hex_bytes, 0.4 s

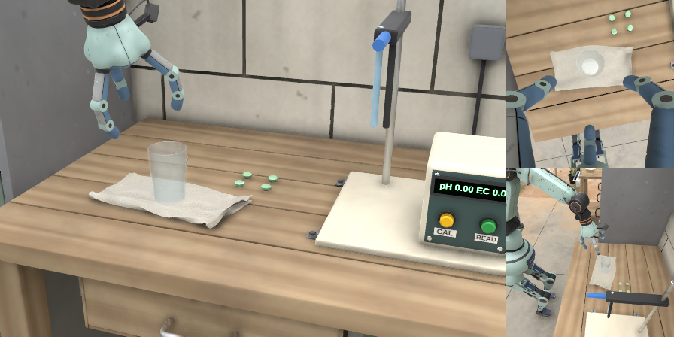R -177 283 935, 17 95 28, 49 16 -85, 103, tips 0 -60 147, 52 30 146, -51 30 147. Camera 463, 0 38 92, 100 0 0

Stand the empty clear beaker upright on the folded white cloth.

79683579580080080044A800800800800800800800800800
